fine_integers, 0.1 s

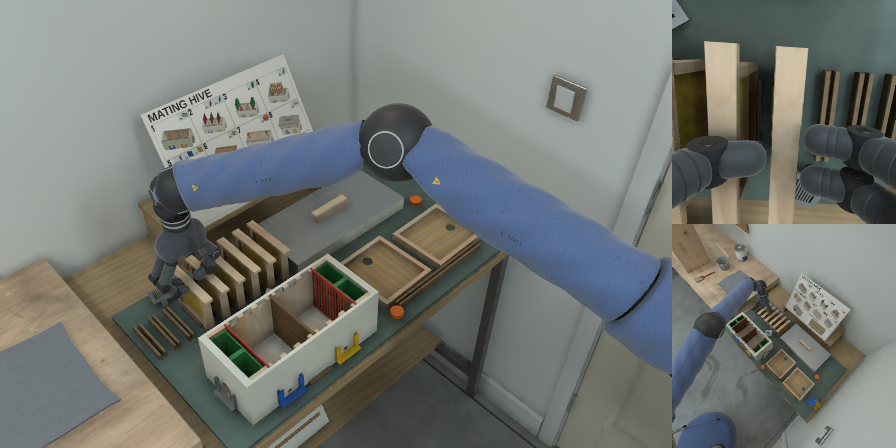R 614 -1061 117, 0 -1 -100, 97 24 0, 23, tips 0 -24 158, 15 22 160, -15 22 160. Base. Camera 818 -18 1189, -36 -65 -66, -87 49 -1
61404,-106061,11747,19394,24696,-82,2338,0,-2358,15796,1517,2223,15967,-1517,2238,15982,0,0,0

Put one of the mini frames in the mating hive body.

61403,-106059,11654,19394,24689,-60,1619,0,-1959,15797,1517,1823,15967,-1517,1788,15982,2,2,-3
